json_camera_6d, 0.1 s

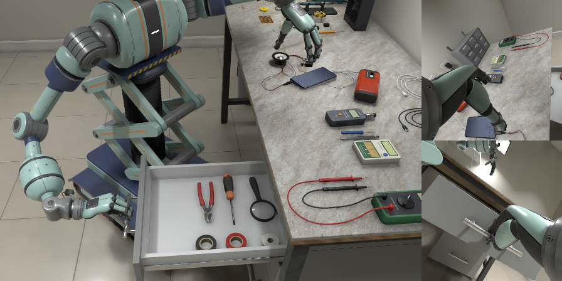R -260 227 1180, 71 48 52, 70 -57 -42, 0, tips 15 37 124, 22 52 125, 4 51 125, -12 55 121. L 244 -258 1091, -2 75 66, -77 -43 47, 96, tips 15 12 123, 21 -106 124, 4 -106 125, -13 -107 122. Camera 975, 2 -75 -66
{"right": {"position": [-0.260, 0.227, 1.180], "rotation": [-0.099, -0.667, 0.738, 0.702, -0.573, -0.424], "gripper": 0.000, "thumb": [0.015, 0.037, 0.124], "index": [0.022, 0.052, 0.125], "middle": [0.004, 0.051, 0.125], "ring": [-0.012, 0.055, 0.121]}, "left": {"position": [0.244, -0.258, 1.091], "rotation": [-0.642, 0.497, -0.584, -0.767, -0.432, 0.475], "gripper": 0.096, "thumb": [0.015, 0.012, 0.123], "index": [0.021, -0.106, 0.124], "middle": [0.004, -0.106, 0.125], "ring": [-0.013, -0.107, 0.122]}}

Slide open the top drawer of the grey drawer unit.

{"right": {"position": [-0.285, 0.226, 1.177], "rotation": [-0.100, -0.667, 0.739, 0.702, -0.573, -0.423], "gripper": 0.000, "thumb": [0.019, 0.070, 0.107], "index": [0.019, 0.031, 0.115], "middle": [0.005, 0.042, 0.120], "ring": [-0.012, 0.052, 0.120]}, "left": {"position": [0.244, -0.258, 1.091], "rotation": [-0.642, 0.497, -0.584, -0.767, -0.431, 0.476], "gripper": 0.096, "thumb": [0.015, 0.012, 0.123], "index": [0.021, -0.106, 0.124], "middle": [0.004, -0.106, 0.125], "ring": [-0.013, -0.107, 0.122]}}
